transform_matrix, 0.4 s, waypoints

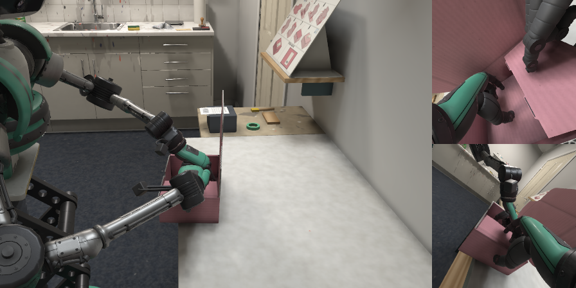R 446 -141 874, 14 40 -90, 27 87 43, 39, tips 15 11 125, 15 86 125, 6 43 74, -10 40 66, -22 39 59. L 498 -24 817, 0 0 -100, -96 29 0, 38, tips 15 -11 124, 15 -84 125, 6 -43 69, -10 -41 62, -21 -40 56. Base. Camera 279 -937 1415, 26 86 -43, 96 -28 1
right matrix: -0.955 0.265 0.136 0.446 0.298 0.865 0.404 -0.141 -0.011 0.426 -0.905 0.874; gripper: 0.039; thumb: 0.015 0.011 0.125; index: 0.015 0.086 0.125; middle: 0.006 0.043 0.074; ring: -0.010 0.040 0.066; little: -0.022 0.039 0.059
left matrix: -0.292 -0.956 0.001 0.498 -0.956 0.292 -0.003 -0.024 0.003 -0.002 -1.000 0.817; gripper: 0.038; thumb: 0.015 -0.011 0.124; index: 0.015 -0.084 0.125; middle: 0.006 -0.043 0.069; ring: -0.010 -0.041 0.062; little: -0.021 -0.040 0.056
base: 0.000 0.000 0.000

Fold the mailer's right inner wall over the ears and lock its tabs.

right matrix: -0.955 0.283 0.087 0.446 0.296 0.922 0.250 -0.143 -0.009 0.265 -0.964 0.866; gripper: 0.030; thumb: 0.015 0.016 0.125; index: 0.015 0.083 0.125; middle: 0.006 0.043 0.075; little: -0.021 0.039 0.059
left matrix: -0.293 -0.956 -0.007 0.497 -0.956 0.293 0.002 -0.024 0.000 0.008 -1.000 0.811; gripper: 0.043; thumb: 0.015 -0.007 0.124; index: 0.015 -0.086 0.126; middle: 0.006 -0.043 0.071; ring: -0.010 -0.041 0.063; little: -0.021 -0.040 0.057
